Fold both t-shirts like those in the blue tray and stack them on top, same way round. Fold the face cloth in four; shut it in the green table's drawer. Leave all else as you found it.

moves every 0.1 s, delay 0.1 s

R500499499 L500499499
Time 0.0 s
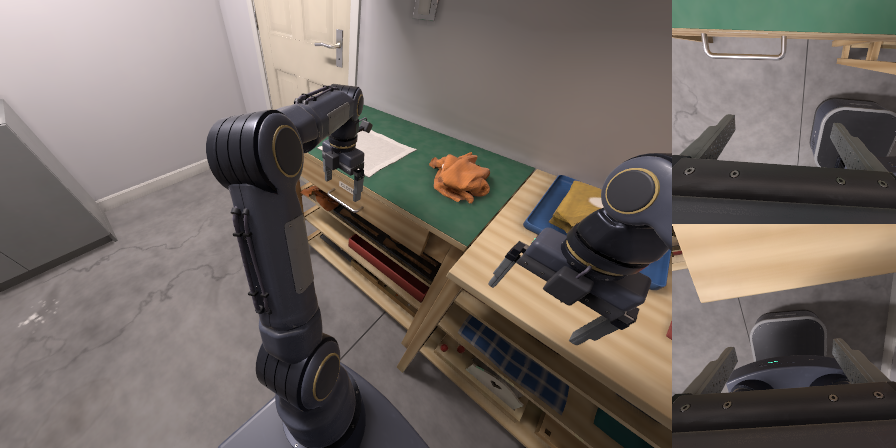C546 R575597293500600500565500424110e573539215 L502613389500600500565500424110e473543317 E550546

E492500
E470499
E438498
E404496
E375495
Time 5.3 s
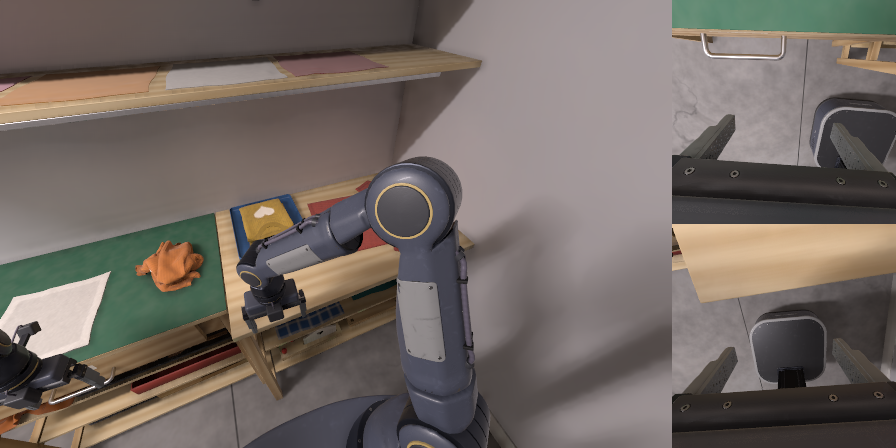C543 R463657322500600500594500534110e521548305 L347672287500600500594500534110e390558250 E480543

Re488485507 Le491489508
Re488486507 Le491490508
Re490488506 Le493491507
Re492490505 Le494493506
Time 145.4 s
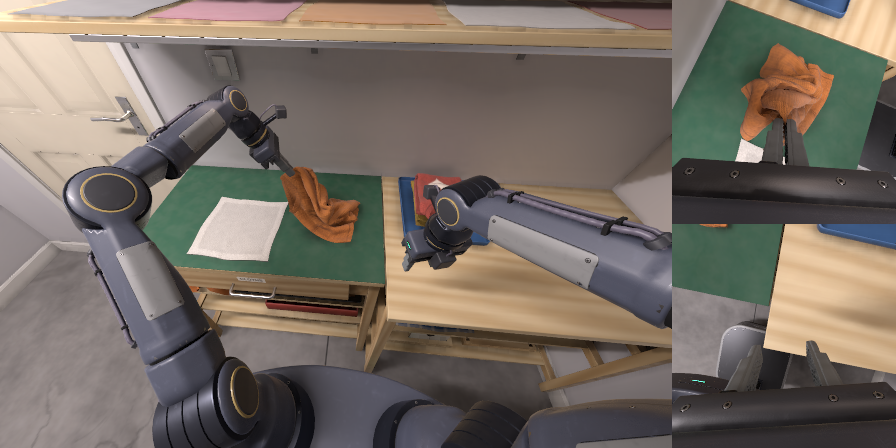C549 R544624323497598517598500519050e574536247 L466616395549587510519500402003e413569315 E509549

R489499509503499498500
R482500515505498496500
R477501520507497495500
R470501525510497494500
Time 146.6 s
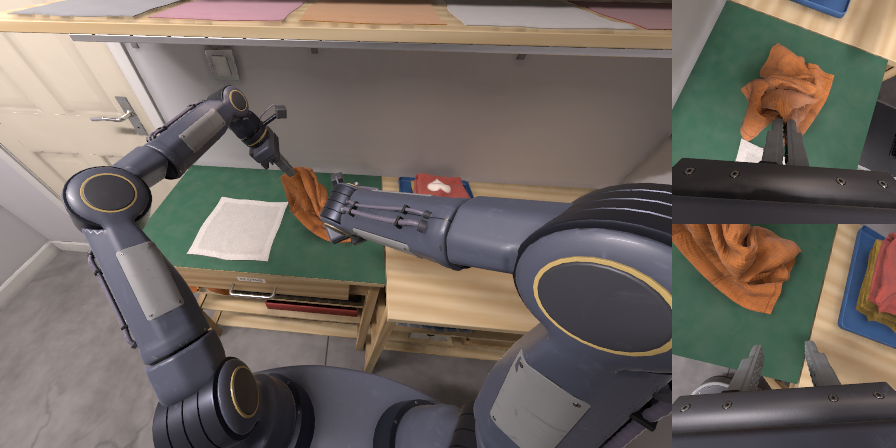C549 R509628352516584552591467525047e543537268 L466616395549587510519500402003e413569315 E509549

R464507524512496493500
R464508522513495493500
R465508521512496492500
R465510519512496492500
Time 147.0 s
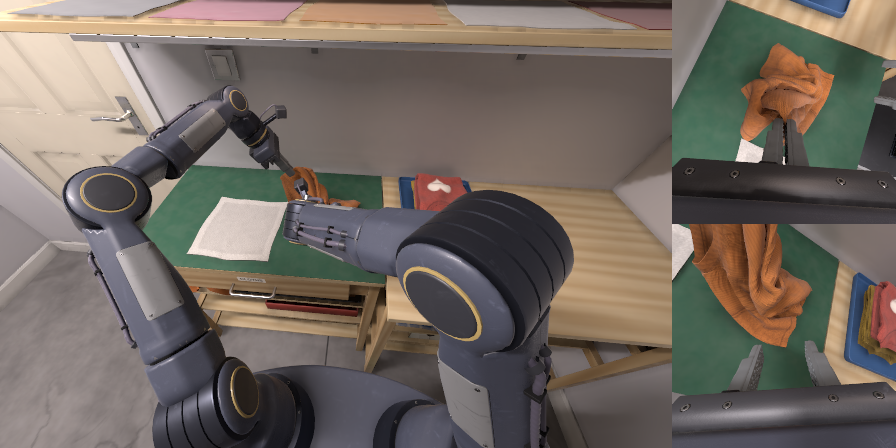C549 R493631362521572566585453524047e524543272 L466616395549587510519500402003e413569315 E509549

R466512518512496493500
R467517517511496493500
R467522516511496493500
R471523513510497494500
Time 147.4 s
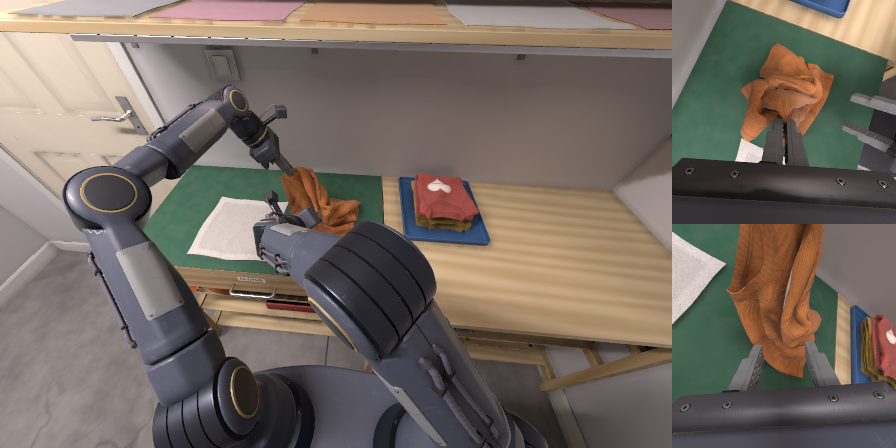C549 R479637370525558577578441520047e505554274 L466616395549587510519500402003e414569315 E509549

R477520510508497495500
R484514507506498496500
R489510504504498497500
R494505501
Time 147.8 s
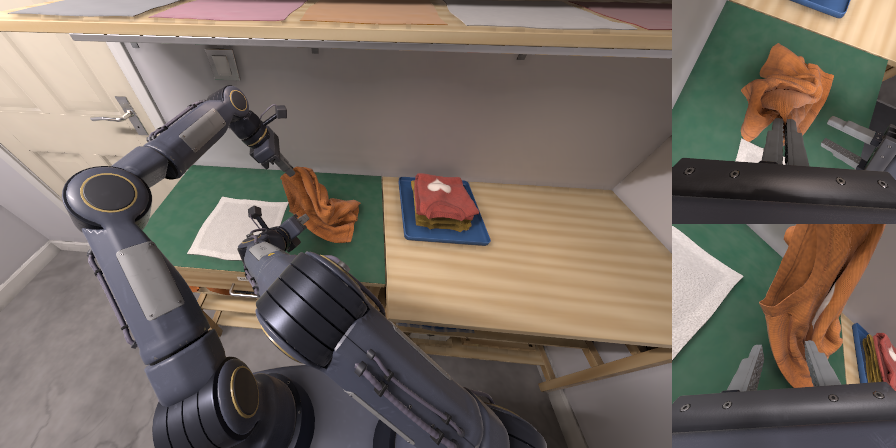C549 R470645374526548584573434516047e492567275 L466616395549587510519500402003e414569315 E509549

hold
hold
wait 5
R501499499501500500500
R501500501
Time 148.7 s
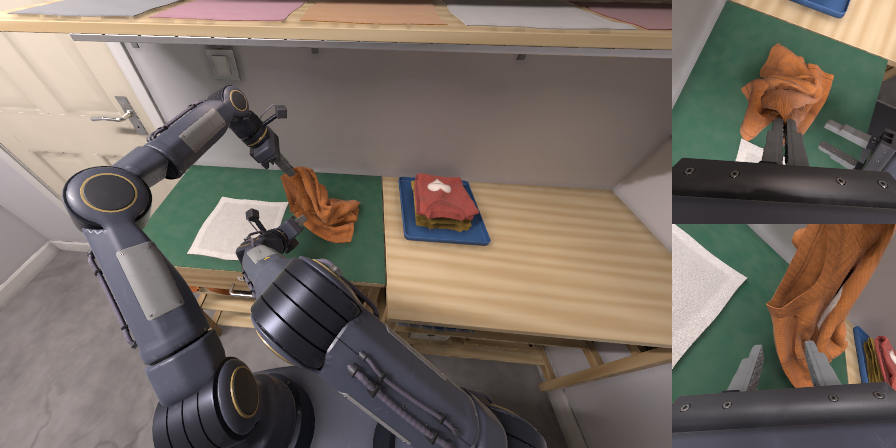C549 R469646374525547584573433516047e490569275 L466616395549587510519500402003e414569315 E509549

R501501503
R502503505
R503505507
R504506510
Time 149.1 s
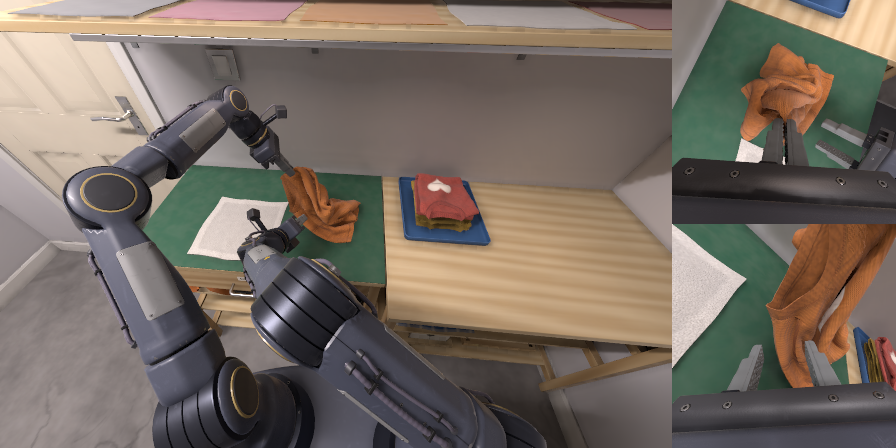C549 R469647376526547585572433515047e490570275 L466616395549587510519500402003e414569315 E509549

R504506511
R503506510
R503506510
R504506510
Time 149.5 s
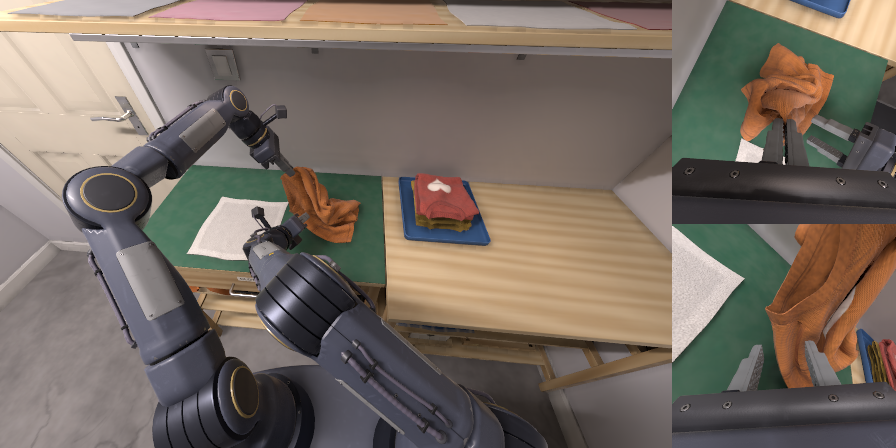C549 R470650380526547585572433515047e489573279 L466616395549587510519500402003e414569315 E509549

R504506510
R503506509
R502504507
R501502504
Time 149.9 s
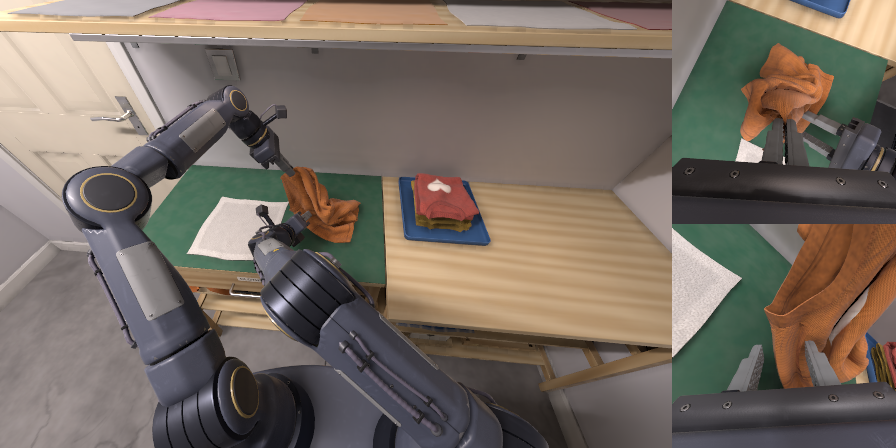C549 R471653385526547585572433515047e489576282 L466616395549587510519500402003e414569315 E509549

hold
R501499499
R501499499500500500487
hold
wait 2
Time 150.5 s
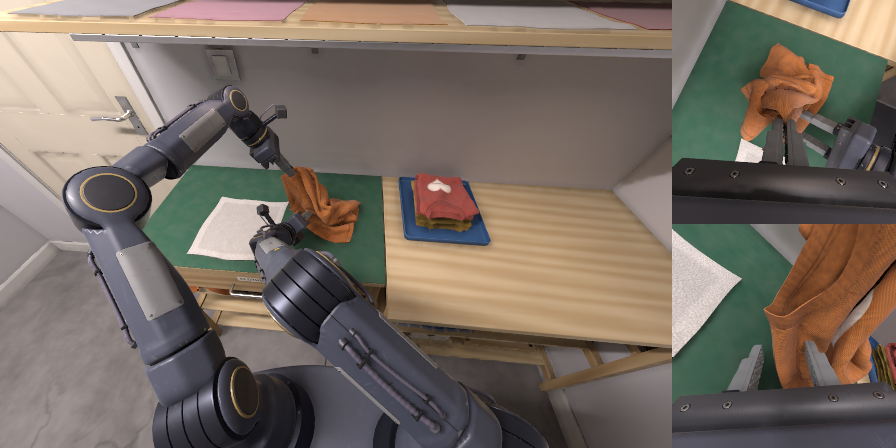C549 R471653386526547585572433515047e489577283 L466616395549587510519500402003e414569315 E509549

hold
hold
R501499498500500500489
hold
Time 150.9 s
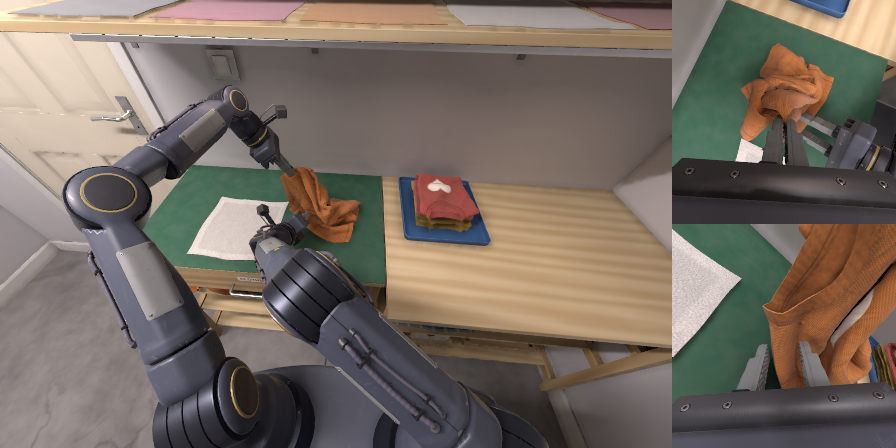C549 R472653386526547585572433515034e489577283 L466616395549587510519500402003e414569315 E509549

R501499499500500500490
hold
hold
hold
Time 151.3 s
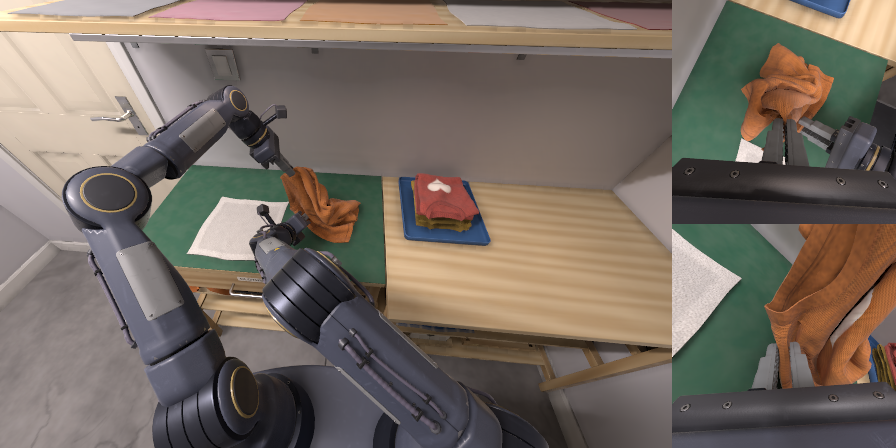C549 R472653386526547585572433515013e490577283 L466616395549587510519500402003e414569315 E509549

R500499499500500501494
R500499499500500501494
R501499499500500500495
hold
hold
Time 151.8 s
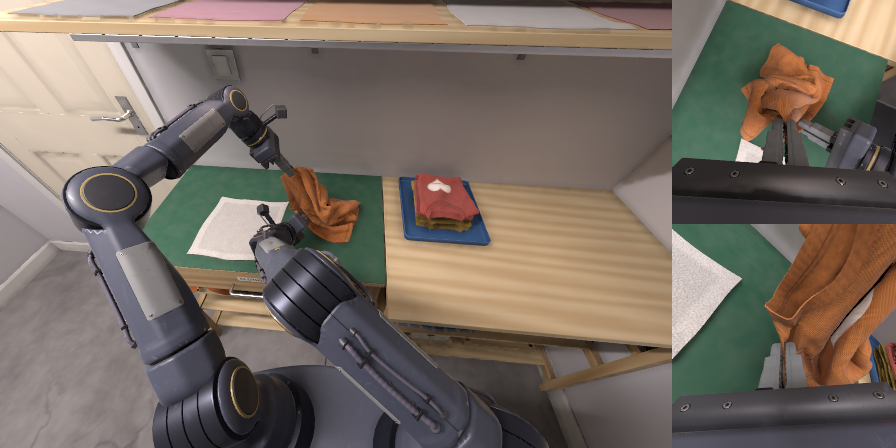C549 R471653386525547584573433515004e490577283 L466616395549587510519500402003e414569315 E509549

hold
hold
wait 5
R501498498 L501498498499498500500
R502497497 L500498497499497500500
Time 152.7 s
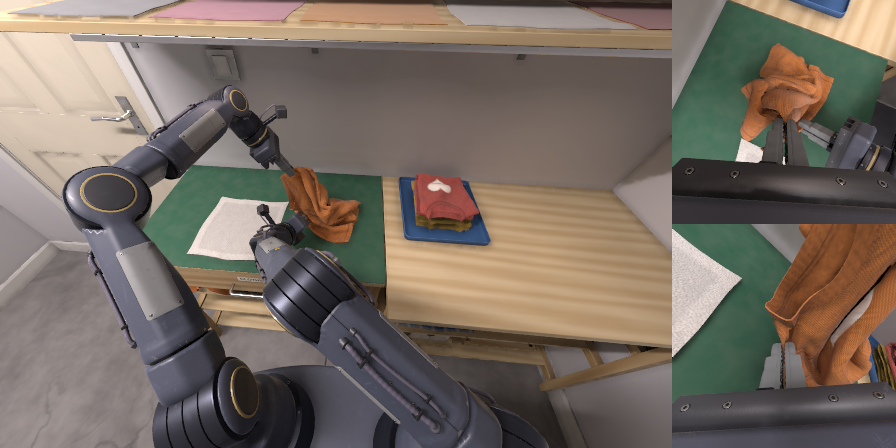C549 R472653386526547584572433516003e490577283 L466616395549587510519500402003e414569315 E509549

R503497496499499500500 L500498496499496500500
R504497496 L500498495499496500500
R505496495498498500500 L500498494498495500500
R505495495498498500500 L499498494497494500500
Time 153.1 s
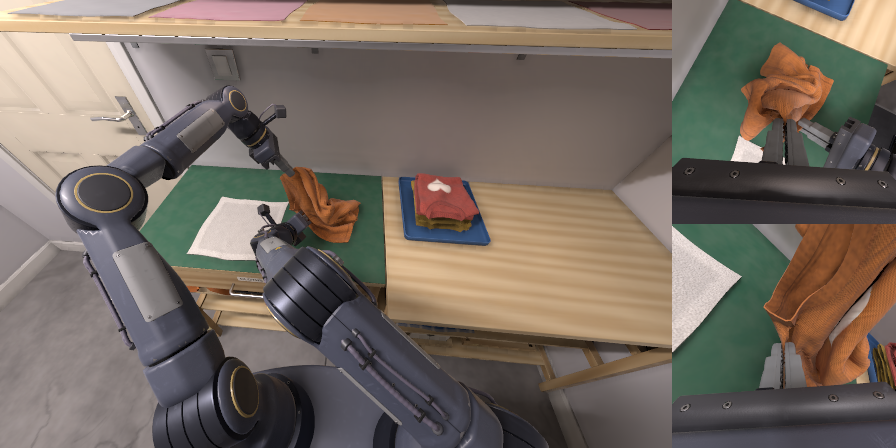C549 R472653385525548584572433517003e490576283 L466615394548587511524499403003e413567313 E509549

R506495494498498499500 L499498493497494500500
R506495493498498499500 L499498493497493500500
R507494492497497499500 L499497492497492501500
R507493492497497500500 L500496491497491501500
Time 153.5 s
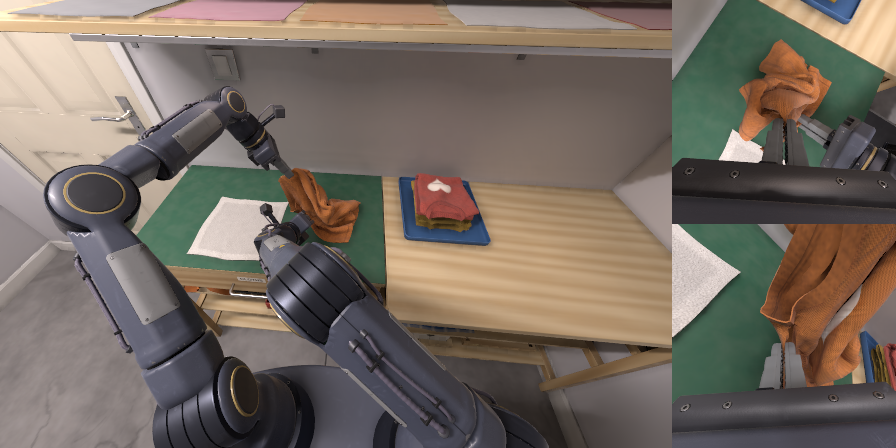C549 R474651383523550583571433521003e492572281 L465615392548587511532495406003e413565311 E509549

R508492492497497500500 L500496490496490500500
R508492492497497499500 L499497490496489500500
R509492491496496499500 L498496490496489501500
R510492490496496499500 L498495490495488501500
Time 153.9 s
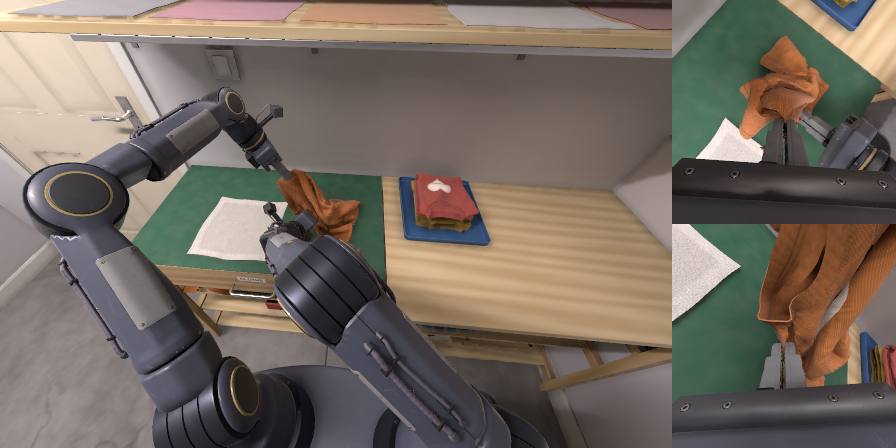C549 R477648380519554582570433527003e496566280 L465614389545588513545490411003e412561307 E509549

R510491490496496499500 L499496489495487500500
R510491490496496499500 L499496489495487500500
R510490490496496499500 L499496489495487501500
R511490490496496499500 L499495489495487501500
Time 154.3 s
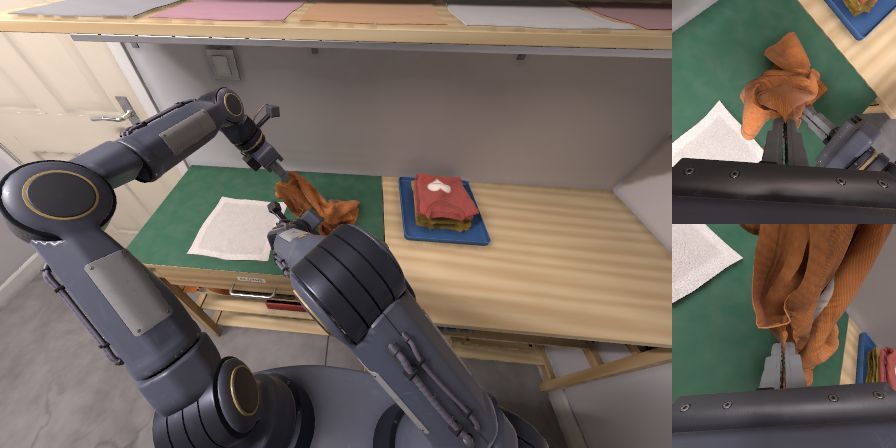C549 R481645376515558580567434535003e502559278 L464613385542589515560485422003e413557302 E509549

R510490490496496499500 L499496490495487501500
R510490490495496499500 L499495490496486500500
R510490491495496499500 L500495491496486500500
R511490491496496499500 L500496491497486501500
